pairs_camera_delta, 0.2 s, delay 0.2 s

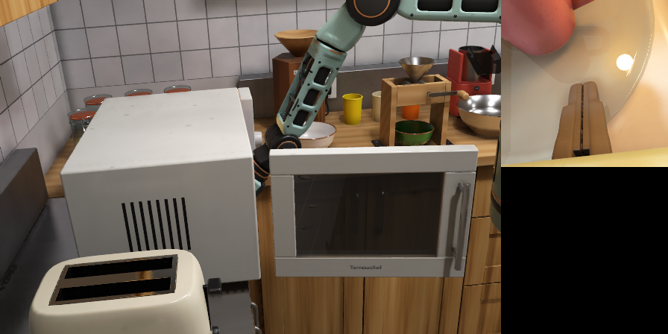R -79 102 1319, -67 69 26, -5 -40 92, 0. Camera 1567, -6 -91 -40

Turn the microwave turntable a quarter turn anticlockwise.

position x=-28 y=-5 z=+27 rotation rx=+0.0 ry=+2.1 rz=+1.0
